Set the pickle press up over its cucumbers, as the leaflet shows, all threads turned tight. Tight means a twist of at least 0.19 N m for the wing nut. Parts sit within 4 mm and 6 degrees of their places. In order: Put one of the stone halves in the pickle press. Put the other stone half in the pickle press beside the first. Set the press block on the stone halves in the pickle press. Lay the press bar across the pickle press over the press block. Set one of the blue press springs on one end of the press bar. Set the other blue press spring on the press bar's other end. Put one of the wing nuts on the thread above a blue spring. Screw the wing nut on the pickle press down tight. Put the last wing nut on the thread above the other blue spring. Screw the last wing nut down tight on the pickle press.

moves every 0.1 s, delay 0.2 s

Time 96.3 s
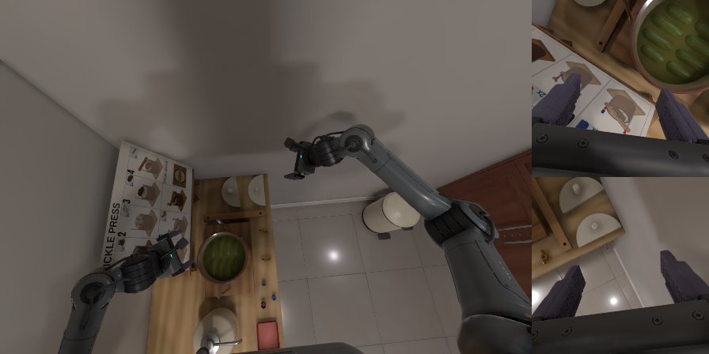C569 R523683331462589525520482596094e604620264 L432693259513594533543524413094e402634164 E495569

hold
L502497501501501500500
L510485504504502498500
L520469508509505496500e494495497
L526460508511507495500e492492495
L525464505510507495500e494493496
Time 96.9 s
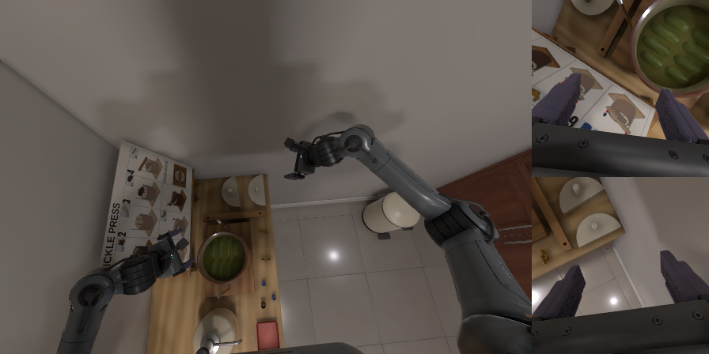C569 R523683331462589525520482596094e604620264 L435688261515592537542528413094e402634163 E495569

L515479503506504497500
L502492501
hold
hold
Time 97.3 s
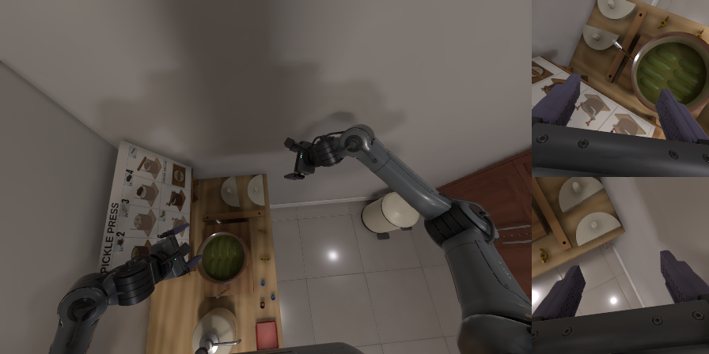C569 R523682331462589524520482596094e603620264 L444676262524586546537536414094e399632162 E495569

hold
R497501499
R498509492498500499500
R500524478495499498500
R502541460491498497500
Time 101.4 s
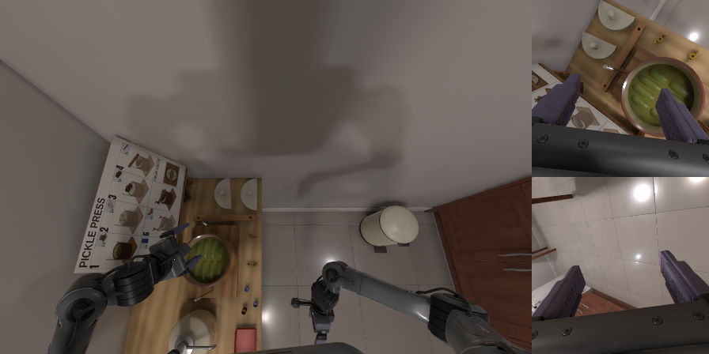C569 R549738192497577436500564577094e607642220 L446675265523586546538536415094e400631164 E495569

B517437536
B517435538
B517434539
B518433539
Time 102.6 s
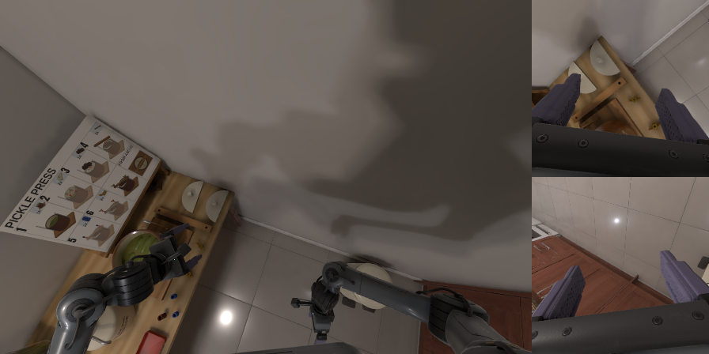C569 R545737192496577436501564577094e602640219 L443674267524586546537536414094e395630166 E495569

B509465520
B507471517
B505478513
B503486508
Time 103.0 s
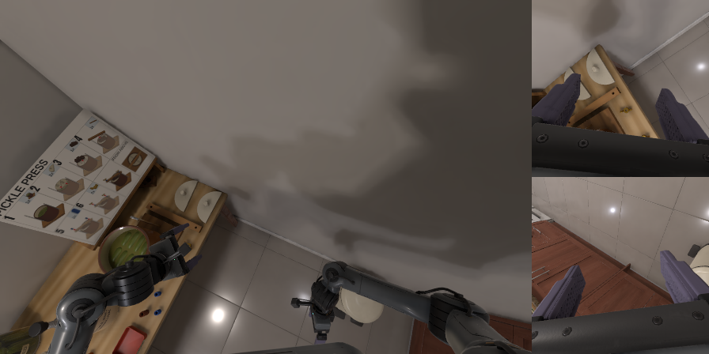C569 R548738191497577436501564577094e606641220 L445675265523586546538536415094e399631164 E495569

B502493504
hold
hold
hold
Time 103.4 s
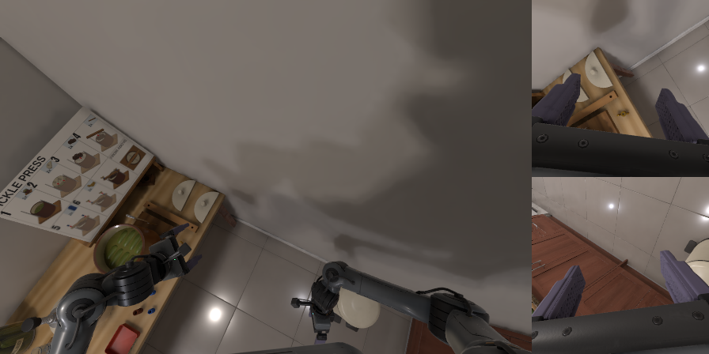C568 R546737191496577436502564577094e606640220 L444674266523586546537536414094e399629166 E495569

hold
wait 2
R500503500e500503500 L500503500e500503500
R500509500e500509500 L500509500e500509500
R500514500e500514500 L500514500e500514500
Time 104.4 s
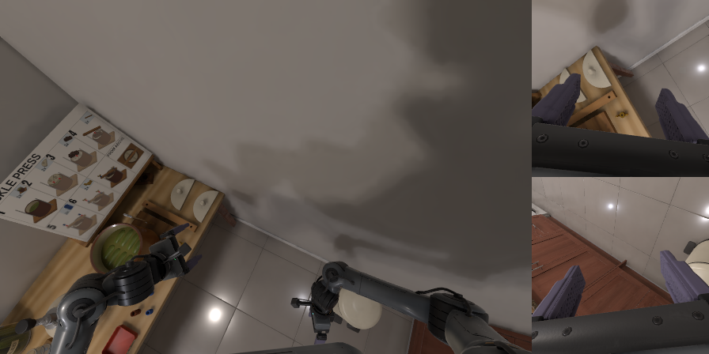C568 R549740190496577436501564577094e608643220 L446677264523586546537536414094e402632163 E495569

R500520500e500520500 L500520500e501520499
R500519500e501519500 L500519500e500520500
R500520500e500520500 L500520500e500520500
R500519500e501519500 L500519500e499520501
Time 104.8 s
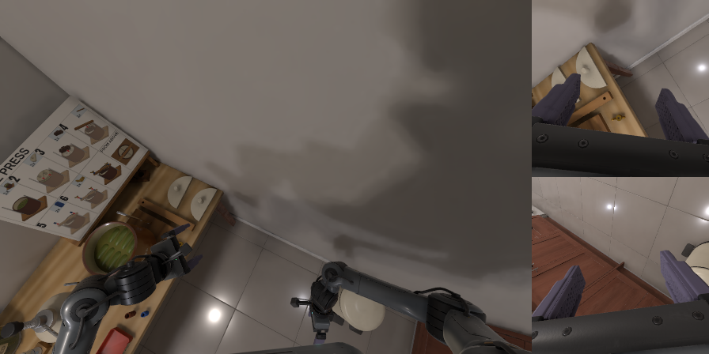C569 R540737191496577436501564577094e599639220 L438674266523586546537536414094e395628164 E495569

R500520500e501520500 L500519500e499520500
R501521500e500520500 L500520500e500521500
R500519500e500520500 L500520500e500520501
R500519500e500520500 L500520500e500520500
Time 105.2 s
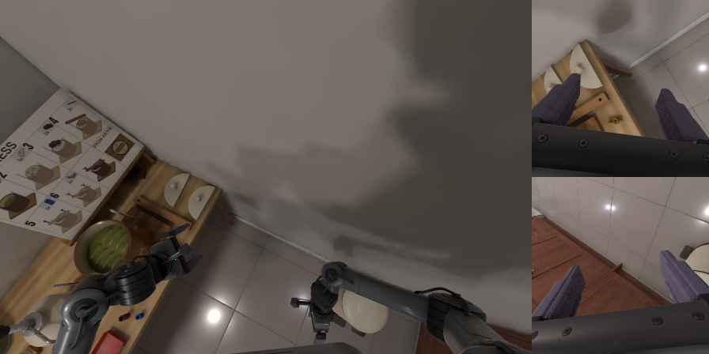C569 R547740190496577436501564577094e606641219 L444676264523586546537536414094e402631162 E495569

R500521500e500520500 L500521500e500520500
R500521500e500520500 L500521500e500520500
R500519500e500520500 L500519500e500520500
R500519500e501520500 L500518500e499520501
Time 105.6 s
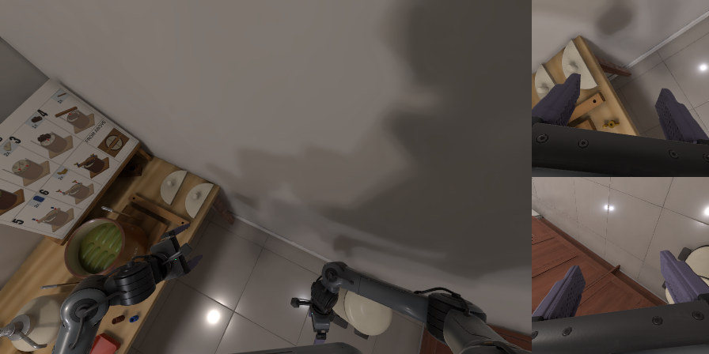C569 R545740189496577436502564577094e604642218 L443677264524586546536536414094e399631163 E495569

R500519500e501520500 L500519500e499520501
R500520500e500520500 L500521500e500520500
R500520500e500520500 L500520500e500520500
R500519500e500520500 L500519500e499520501
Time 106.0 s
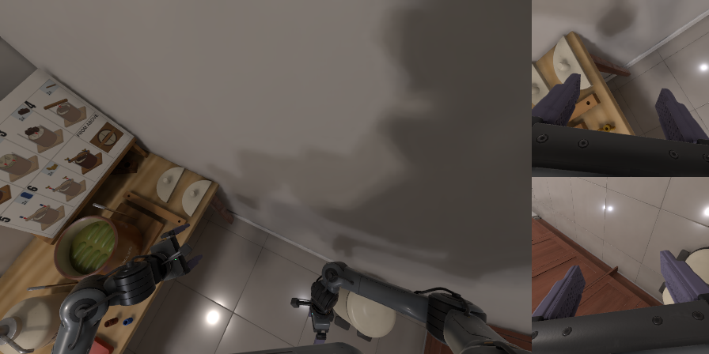C569 R544741193496577436501564577094e603643222 L442678267523586546537536414094e399632165 E495569

R500517500e501519500 L500517500e497520502
R500513500e503518500 L500513500e494518505
R500507500e502511500 L500507500e496511504
L500503500e499504501
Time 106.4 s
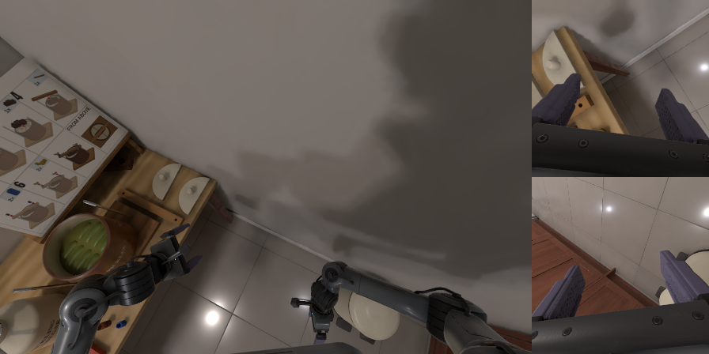C569 R547741188496577436501564577094e607644217 L445678262523586546537536414094e402633161 E495569

R500501500
hold
hold
hold
E509499
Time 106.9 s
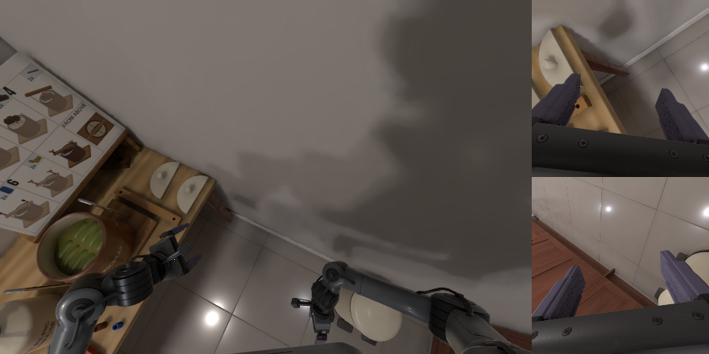C568 R548737190497577436501564577094e608640220 L445674264523586546537536414094e402630164 E495569

E531496
E560491
E592486
E619483
E640480
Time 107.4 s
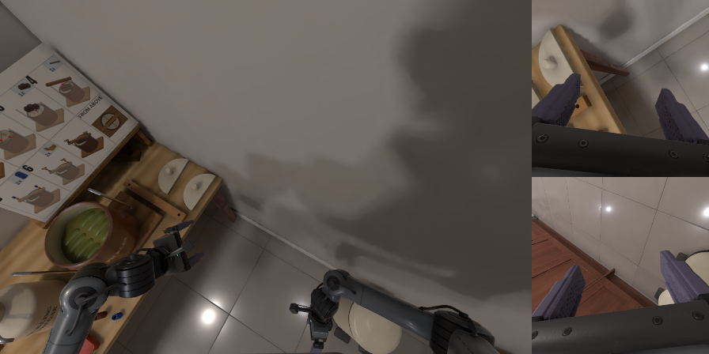C568 R543738187493577436506564577094e605641213 L445675267526586544532536412094e395631169 E501568

E651478
E653478
E645479
E628482
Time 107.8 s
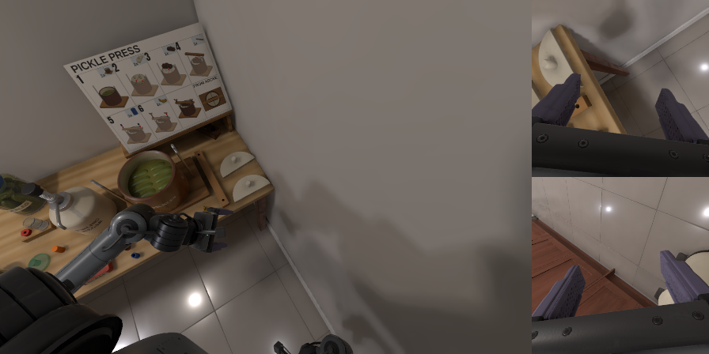C564 R511737171461577449544564563094e577640161 L468674290545586525482536408094e375630232 E534563

E603485
E571490
hold
hold
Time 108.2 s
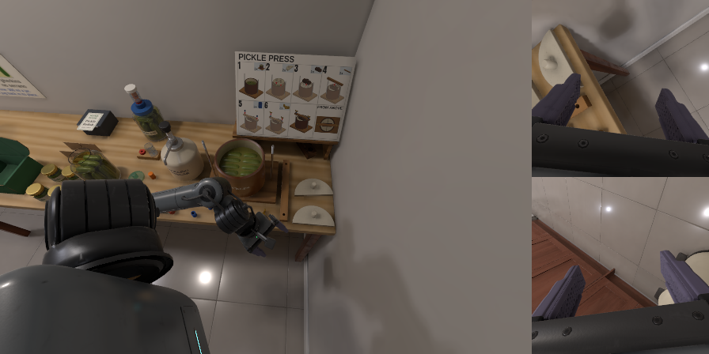C558 R477738180439577482573564525094e525641133 L512675301551586494432536436094e402631309 E568558

hold
hold
hold
hold
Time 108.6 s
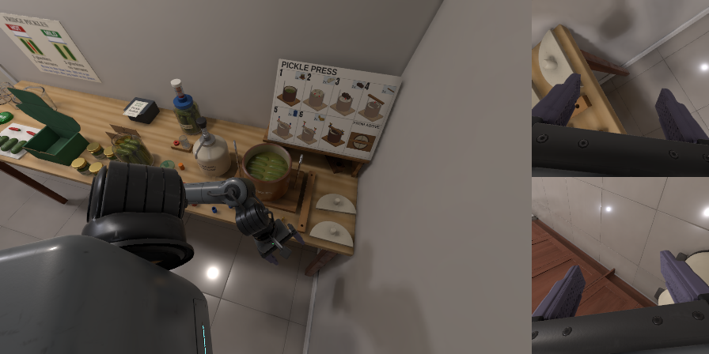C556 R467741182437577492576564513094e507644128 L522678296549586485422536448094e415633322 E575557

hold
L511500503499497499500
L523500506496491498500
L535500510490480496500
L542500514485469494500e513522467
L543499517481462493500e510523453
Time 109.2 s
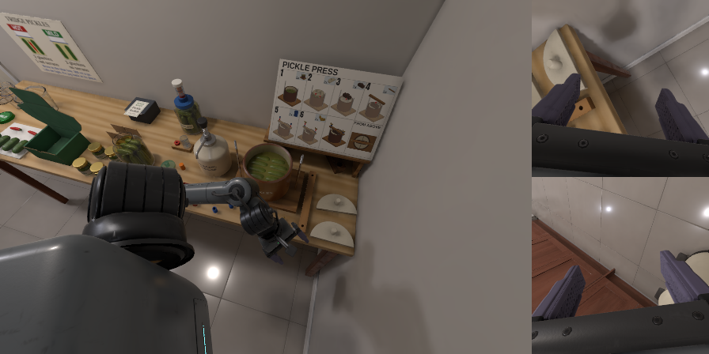C556 R467741182436577492576564513094e507644128 L527678298551585486426535442094e419636322 E575557

L543499520478460491460e509519451
L543502527478460489460e509511473
L541506532480463489460e512508491
L534511533487476492500
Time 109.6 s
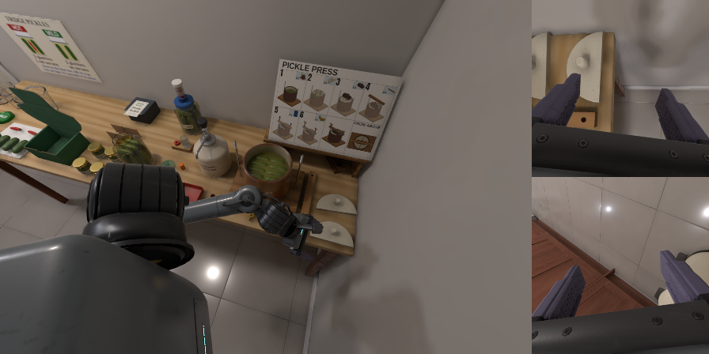C556 R467741182437577492576564512094e507644129 L546678305565575495471519406094e425645305 E575557

L525517529495490496467
L516518520499496498500e512501512
L509516510e505497518
L503510504
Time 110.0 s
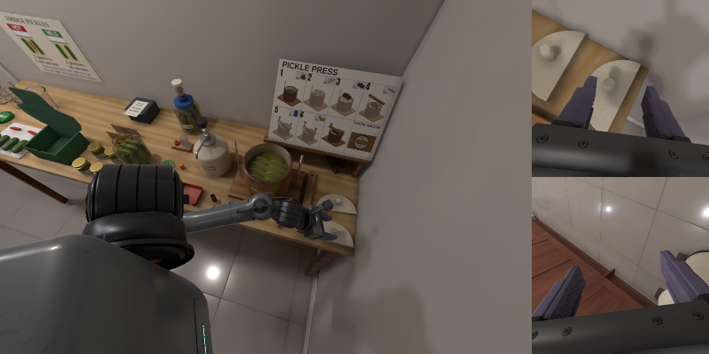C556 R467741182437577492576564512094e507644129 L561683318574567506508500400050e432648304 E575557

hold
hold
hold
L504509500
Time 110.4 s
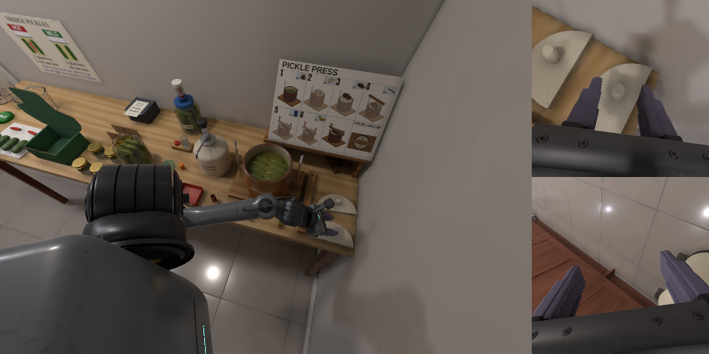C556 R467741182437577492576564512094e507644128 L563687321574567507509500400045e433648309 E575557

L509519499e508500508
L511522499500501500500e510498515
L510521501e511497517
L509519501e510497516
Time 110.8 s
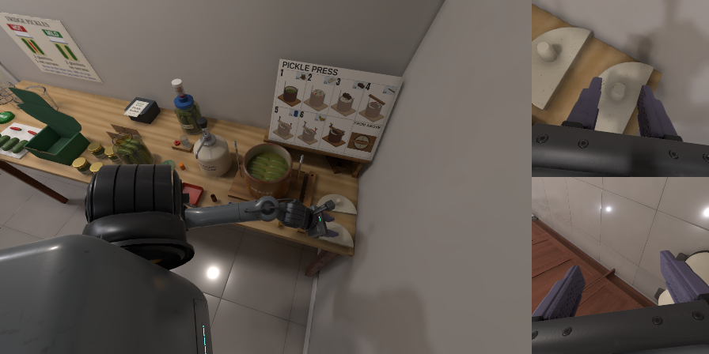C556 R467741182436577492576564512094e507644129 L565691321574567507509500400045e435648310 E575557

L507515500500500500460e509499509
L504509500500500500460
L501504500500500500460
L500501500
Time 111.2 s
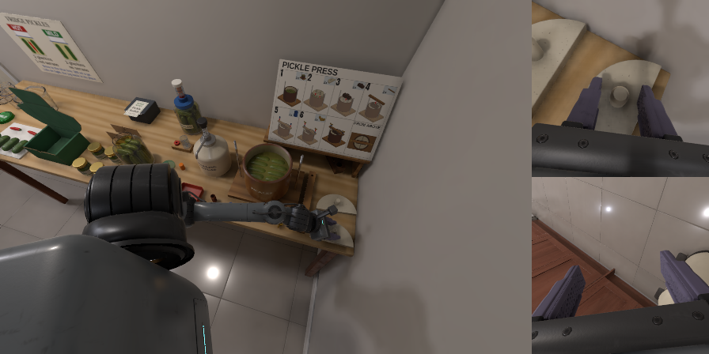C556 R467741182437577492576564513094e507644129 L569700321574567506509500400045e439647316 E575557

L500500500500500500470
hold
hold
hold
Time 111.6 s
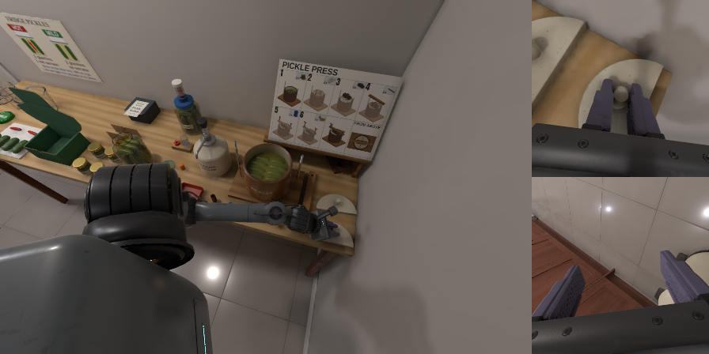C556 R467741182436577492576564512094e507644129 L569701321574567506509500400021e440647316 E575557

hold
L500489501500499500500
L498476503500498500500
L497463508500495500500
L494455513500492500500e492498500
L492450517500488499500e492499497
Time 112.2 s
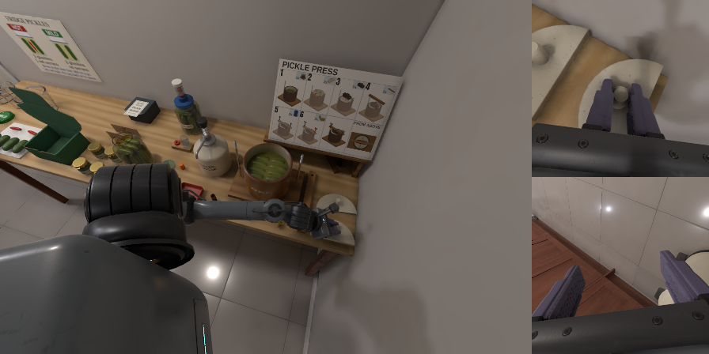C556 R467741182436577492576564512094e507644129 L568694322573567508511500401021e439646317 E575557

L491449520500485499500e495500498
L490449523500483499500e500501498
L490450525500482500500e504501500
L488451527500480500500e508499507
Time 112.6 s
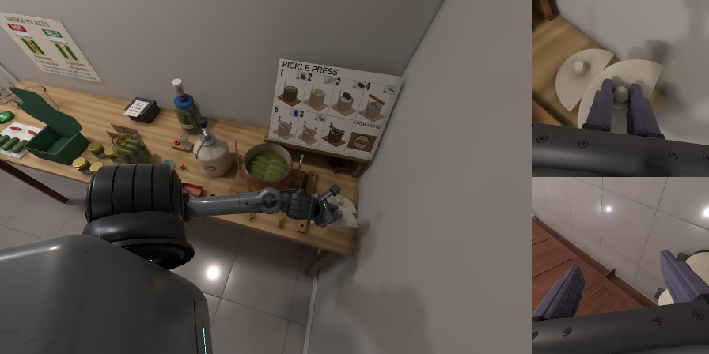C556 R467741182436577492576564512094e507644129 L564673330571567522530500405021e436646317 E575557

L487452529501479499500e510493521
L486453531501478499500
L484454532500478500500e515482541
L482456536500478500500e516485530
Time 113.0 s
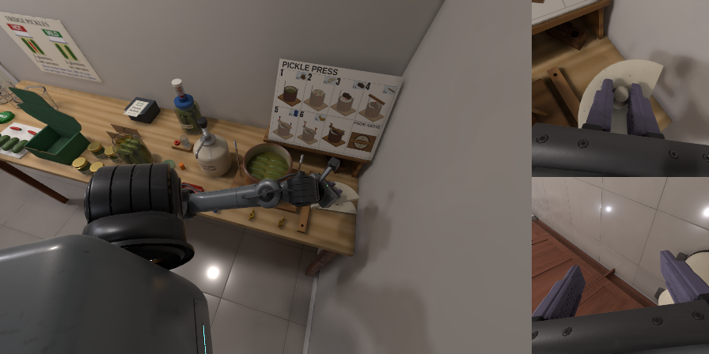C556 R467741182436577492576564512094e507644129 L559652342561567543557500418021e439645320 E575557

L479459536500477499500e516486526
L475464537500477499500e512485525
L471468540500477500500e506485521
L465477540500477500500e496485517
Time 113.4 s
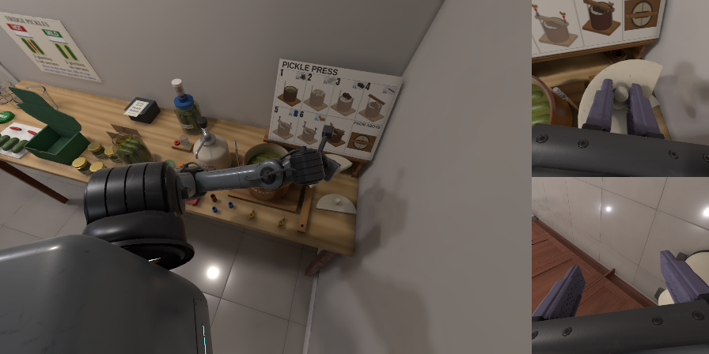C556 R467741182437577492576564512094e507644129 L550634357543567560581500442021e445638335 E575557

L460488538501478500500e484484514
L455502533501479500500e471484510
L452512528500480500500e463483506
L452521520500482500500e459482503
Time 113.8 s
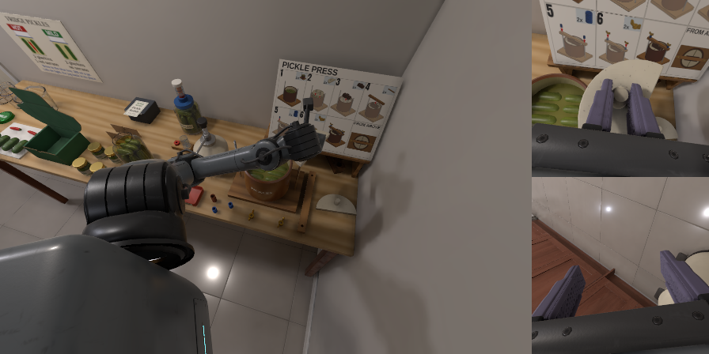C556 R467741182436577492576564512094e507644129 L533626373521567571596500472021e443632342 E575557

L453527514501483500500e458480500
L454531509501485500500e460479497
L457533505500487500500e462478496
L461534502500492500500
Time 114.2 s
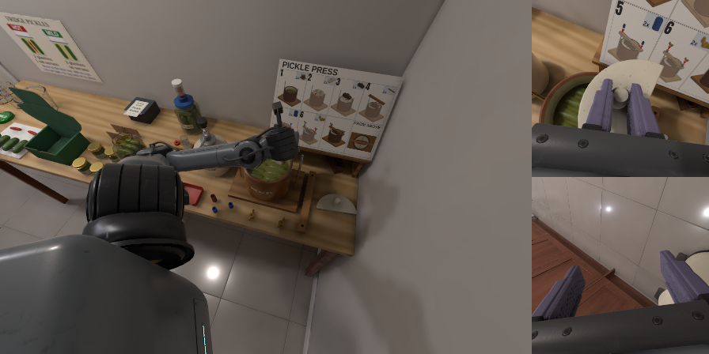C556 R467741182436577492576564512094e507644129 L512637381502567575600500498021e426625343 E575557

L467532500500496500500
L478527498
L488520499
L496510500
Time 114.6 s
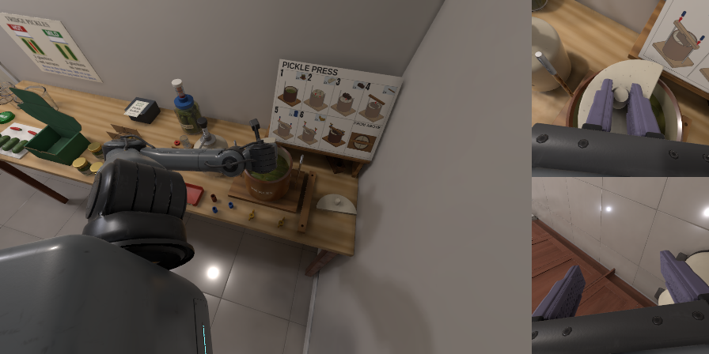C556 R467741182436577492576564512094e507644129 L496652381494567574600499509021e410615340 E575557

hold
L500499499
hold
hold
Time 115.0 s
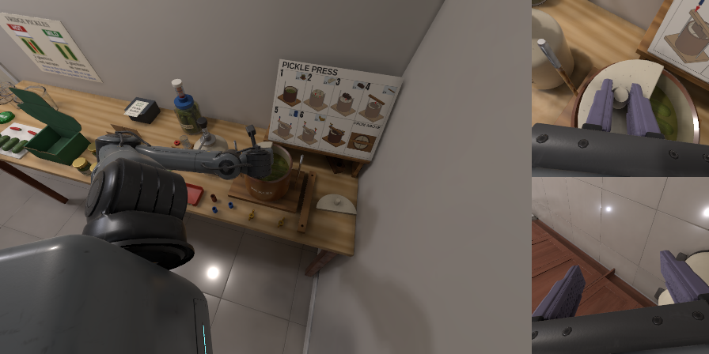C556 R467741182436577492576564512094e507644129 L494656381494567574600500509021e408611340 E575557

L501501500500499501500
L501503499
L502504499
L501504500
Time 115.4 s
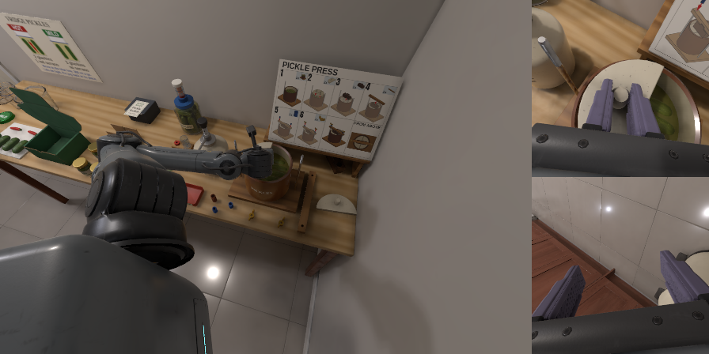C556 R467741182436577492576564512094e507644129 L494657380493567574600500510021e408611341 E575557

L500504500
L500505500500499500500
L500505500
L500504500
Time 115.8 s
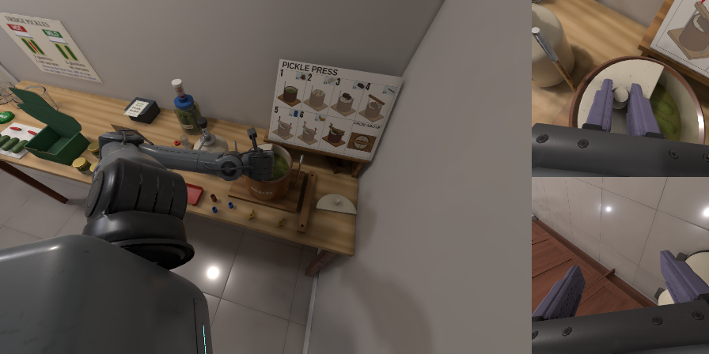C556 R467741182436577492576564512094e507644129 L495659380492567574600500510021e409610342 E575557

L500505500
L500505500
L501504500
L500504500
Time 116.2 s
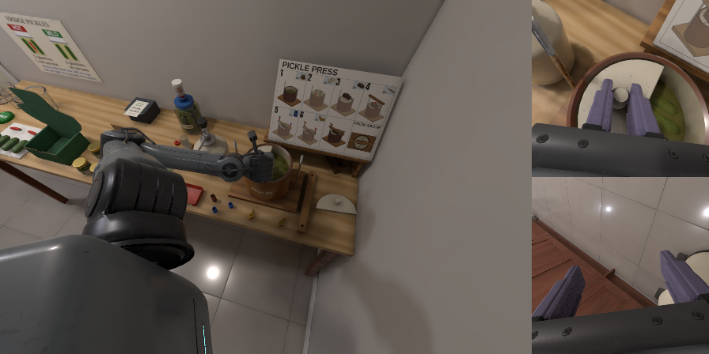C556 R467741182436577492576564512094e507644129 L495662380492567574599501511021e410610343 E575557

L500504500
L500505500
L500505500
L500504500
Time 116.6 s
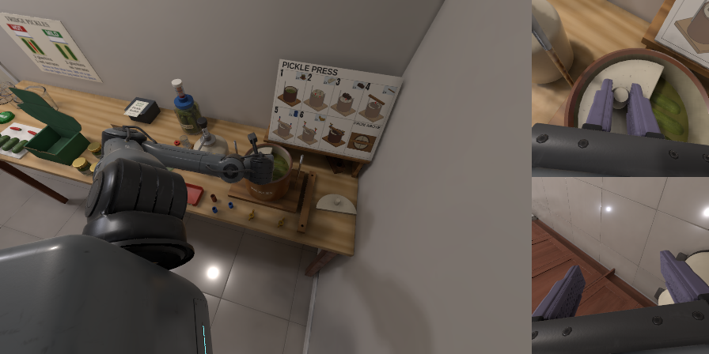C556 R467741182436577492576564512094e507644129 L495664380492567574599501511021e410609344 E575557

L500504500
L500505500
L500505501
hold
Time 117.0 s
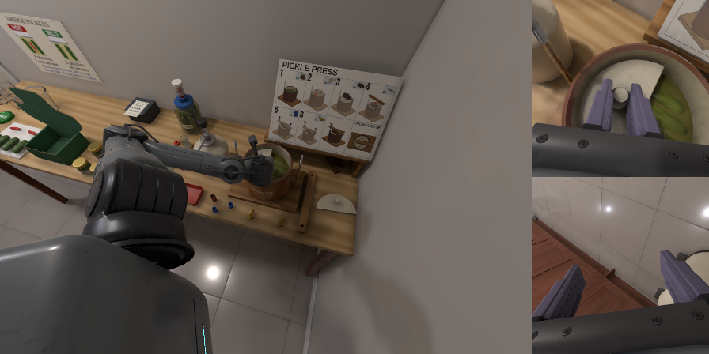C556 R467741182436577492576564512094e507644129 L495666380492567574599501511021e411609345 E575557

L500499500
hold
hold
hold
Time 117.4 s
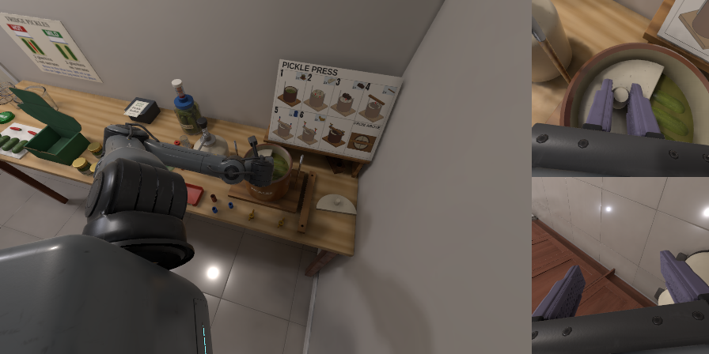C556 R467741182436577492576564512094e507644129 L495667380492567574599500511021e411608346 E575557

hold
hold
L500500500500500500514
hold
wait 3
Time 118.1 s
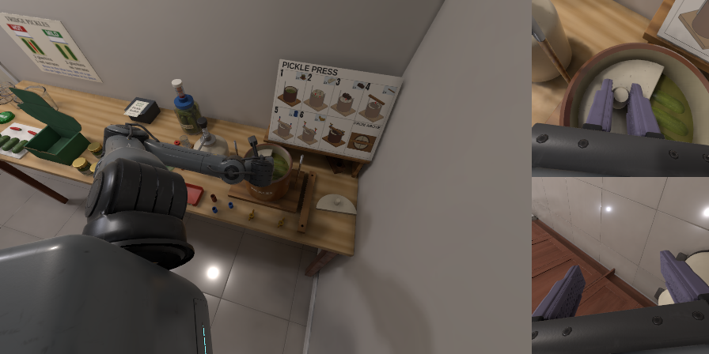C556 R467741182436577492576564512094e507644129 L495667380492567574599500511021e411608346 E575557

hold
L500499500
L500491499
L501480497
L507474499
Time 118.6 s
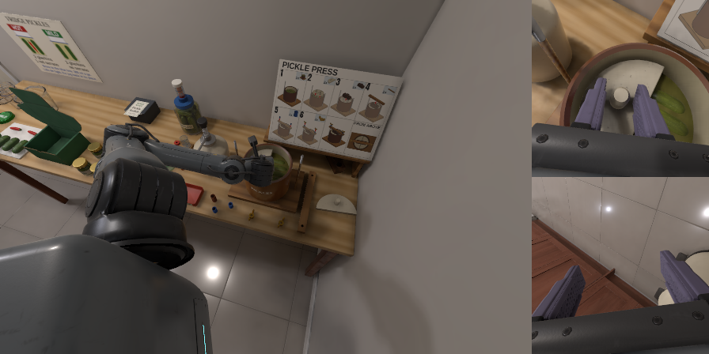C556 R467741182437577492576564512094e507644129 L495667380492567574599500511035e411608345 E575557

L516471503
L529467506501503500500
L540464507501506501500
L548466504501510501500e539519510
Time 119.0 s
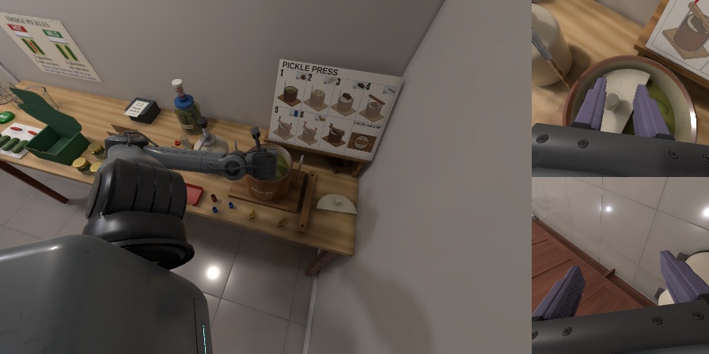C556 R467741182436577492576564512094e507644129 L498656380492567574599500510035e412614342 E575557

L553471499502513500511e540513512
L555477493503516499500
L557483486503518499500
L558490479502520499500
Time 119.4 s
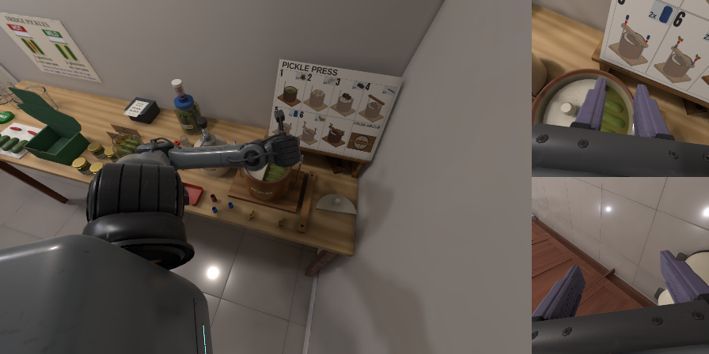C556 R467741182437577492576564513094e507644129 L518641382502566575600501496035e429623345 E575557

L557497474502520499500
L554506469503520498500
L550514466503521498500
L544525465502520499500
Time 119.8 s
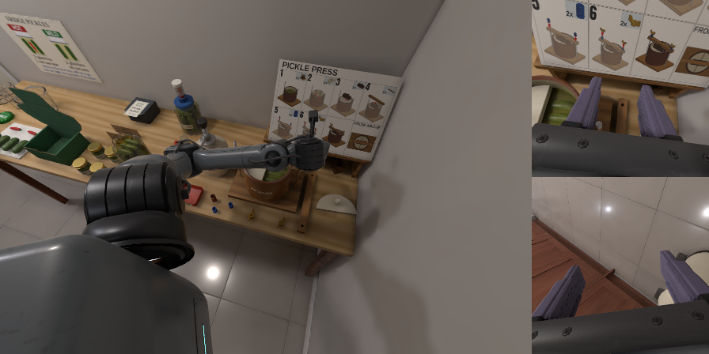C556 R467741182437577492576564513094e507644129 L544636374524563574595501468046e445627348 E575557

L538533464501519498500
L527535471500515498500
L517534479500511499500
L512534482500509499500
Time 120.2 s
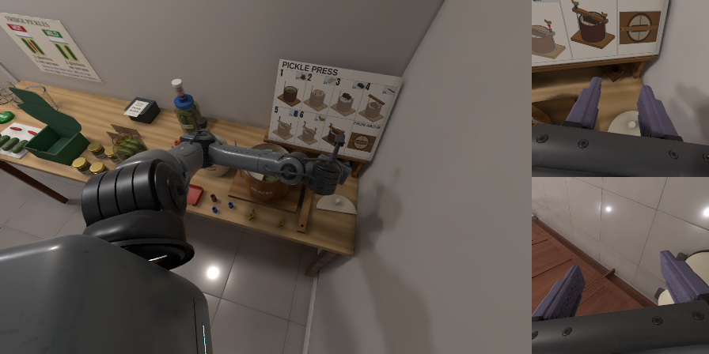C556 R467741182437577492576564512094e507644129 L564646359547559566581501442046e454620355 E575557

L509537485499507499500e519482509
L506542488499504500500e518499499
L503546489500503500500e520506495
L503546494
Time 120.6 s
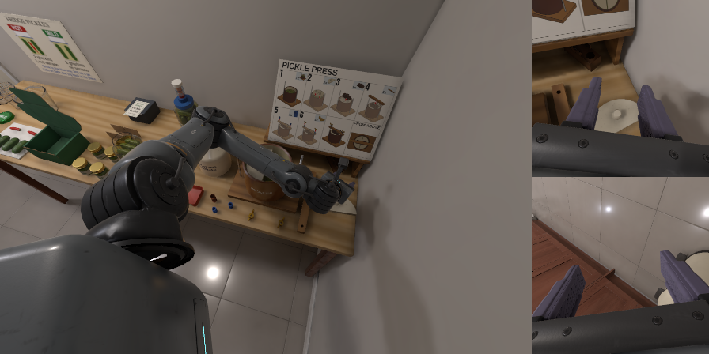C556 R467741183437577492576564513094e507644129 L571660352556557560573500431046e463608362 E575557

L502545498
L502536501
L502524502
L501512502
